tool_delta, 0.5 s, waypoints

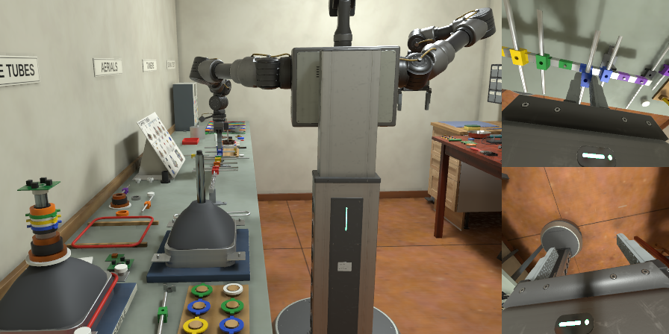R 701 204 1945, 0 100 0, 100 0 5, 110. L -158 395 2145, 0 100 0, -1 0 100, 17. Base. Camera 516, 0 23 97, 100 2 0

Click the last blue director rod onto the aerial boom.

R500499499 L500501511499500499483 B500500500
